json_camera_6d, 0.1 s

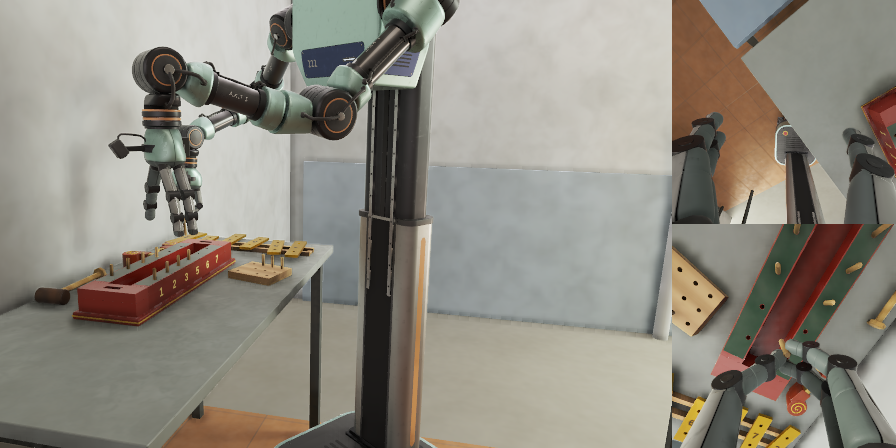R -441 -17 1502, -7 99 12, -93 -2 -37, 0, tips 0 -6 145, 12 10 147, -12 1 144. L -279 -9 847, -2 98 20, -64 -17 75, 126, tips 0 75 145, 12 -74 147, -12 -74 147. Base. Camera 1222, 2 -98 -20
{"right": {"position": [-0.441, -0.017, 1.502], "rotation": [0.362, 0.136, -0.922, -0.930, -0.019, -0.367], "gripper": 0.000, "thumb": [0.000, -0.006, 0.145], "index": [0.012, 0.010, 0.147], "middle": [-0.012, 0.001, 0.144]}, "left": {"position": [-0.279, -0.009, 0.847], "rotation": [-0.766, 0.114, -0.633, -0.643, -0.165, 0.748], "gripper": 0.126, "thumb": [0.000, 0.075, 0.145], "index": [0.012, -0.074, 0.147], "middle": [-0.012, -0.074, 0.147]}, "base": [0.000, 0.000, 0.000]}

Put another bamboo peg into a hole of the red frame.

{"right": {"position": [-0.476, -0.004, 1.494], "rotation": [0.341, 0.141, -0.930, -0.937, -0.033, -0.348], "gripper": 0.000, "thumb": [0.000, 0.008, 0.138], "index": [0.012, -0.007, 0.139], "middle": [-0.012, -0.004, 0.141]}, "left": {"position": [-0.280, -0.008, 0.847], "rotation": [-0.766, 0.116, -0.633, -0.643, -0.166, 0.748], "gripper": 0.126, "thumb": [0.000, 0.075, 0.145], "index": [0.012, -0.074, 0.147], "middle": [-0.012, -0.074, 0.147]}, "base": [0.000, 0.000, 0.000]}
